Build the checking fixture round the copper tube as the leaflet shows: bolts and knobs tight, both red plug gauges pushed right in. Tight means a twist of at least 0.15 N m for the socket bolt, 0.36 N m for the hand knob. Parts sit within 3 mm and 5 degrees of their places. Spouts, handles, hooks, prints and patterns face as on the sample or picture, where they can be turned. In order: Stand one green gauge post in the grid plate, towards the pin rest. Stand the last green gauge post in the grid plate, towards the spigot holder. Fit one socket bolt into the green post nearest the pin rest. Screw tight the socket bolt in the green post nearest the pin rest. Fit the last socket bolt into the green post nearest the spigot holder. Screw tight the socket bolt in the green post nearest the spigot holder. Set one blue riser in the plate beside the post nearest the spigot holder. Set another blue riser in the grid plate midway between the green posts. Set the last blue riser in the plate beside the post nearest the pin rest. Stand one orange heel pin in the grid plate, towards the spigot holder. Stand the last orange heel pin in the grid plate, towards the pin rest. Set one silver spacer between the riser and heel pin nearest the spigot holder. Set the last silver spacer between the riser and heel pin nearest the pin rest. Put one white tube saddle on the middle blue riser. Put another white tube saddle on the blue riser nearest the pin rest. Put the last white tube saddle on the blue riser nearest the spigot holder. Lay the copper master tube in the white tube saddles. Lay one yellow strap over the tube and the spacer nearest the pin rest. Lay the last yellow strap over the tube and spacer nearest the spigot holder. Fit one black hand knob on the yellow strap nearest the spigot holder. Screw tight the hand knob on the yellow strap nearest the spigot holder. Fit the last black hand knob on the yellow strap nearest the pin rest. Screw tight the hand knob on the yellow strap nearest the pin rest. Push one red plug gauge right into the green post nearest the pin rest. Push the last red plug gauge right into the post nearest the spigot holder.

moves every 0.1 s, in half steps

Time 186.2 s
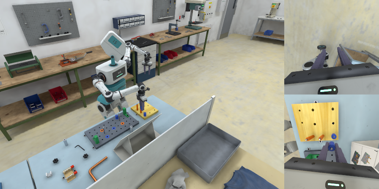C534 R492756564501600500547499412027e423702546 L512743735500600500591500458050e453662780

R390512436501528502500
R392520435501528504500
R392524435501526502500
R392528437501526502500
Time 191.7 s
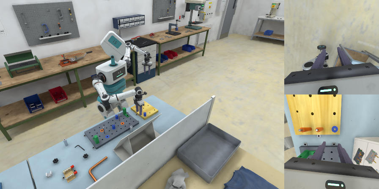C534 R487764559499600500552500415052e415708542 L512743735500600500591500458050e453662780

R584496547499474498500
R562498534499482498500
R539498520501488498500
R517498508
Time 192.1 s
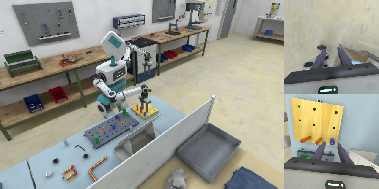C534 R502763567500600500565501424052e429706550 L512743735500600500591500458050e453662780

hold
R501500502
hold
hold
hold
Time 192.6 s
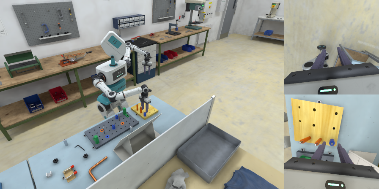C534 R502763567500600501565500424052e429706551 L512743735500600500591500458050e453662780

R499518498498500501500
R501538498
R502550499
R500550500
